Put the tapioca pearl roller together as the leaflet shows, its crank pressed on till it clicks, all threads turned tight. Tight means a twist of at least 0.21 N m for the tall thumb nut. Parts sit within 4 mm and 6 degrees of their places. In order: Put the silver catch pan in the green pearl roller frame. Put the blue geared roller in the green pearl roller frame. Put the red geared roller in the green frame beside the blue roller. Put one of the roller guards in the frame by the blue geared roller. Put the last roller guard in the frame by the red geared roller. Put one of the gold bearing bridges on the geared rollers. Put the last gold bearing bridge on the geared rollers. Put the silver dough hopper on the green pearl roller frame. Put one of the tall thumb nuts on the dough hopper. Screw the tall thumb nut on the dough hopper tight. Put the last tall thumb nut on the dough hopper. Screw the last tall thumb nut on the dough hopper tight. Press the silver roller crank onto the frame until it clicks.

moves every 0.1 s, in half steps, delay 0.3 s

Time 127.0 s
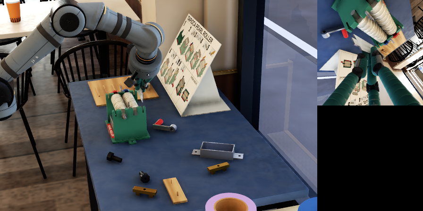C526 R483678654487578562402500479007e438601596

R500500502502498502500
R498500502
R498502502502496500500
R495502503502496500500
R496504501502498502500
R498506502502498502500
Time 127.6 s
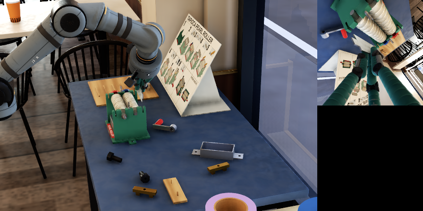C526 R483678654486577562402499479007e439602596

R500508500
R500510500
R500510500
R500510500
R500510500
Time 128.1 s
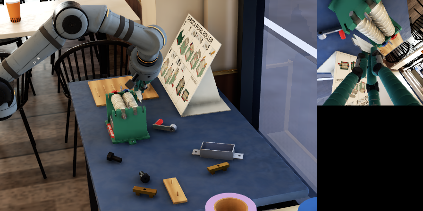C526 R482679654483576563403499476007e440603596

R500512500
R498512500
R498510500
R500510500
R500510500
